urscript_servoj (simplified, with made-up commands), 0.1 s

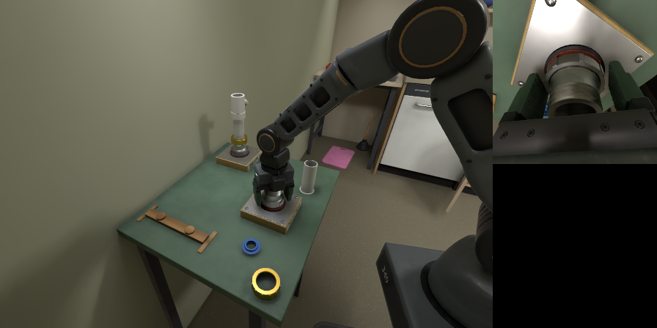R joints 30 33 107 0 41 -144, 445 -221 57, -1 0 -100, -91 -41 1, 79. Torso joints 520. Camera 404 302 513, 18 -81 -55, -98 -21 -1
servoj([0.5197, 0.5705, 1.8628, -0.0065, 0.7160, -2.5116])
rq_move(42)
set_torso([0.520])

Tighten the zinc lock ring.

servoj([0.5186, 0.5689, 1.8658, -0.0093, 0.7132, -2.8369])
rq_move(88)
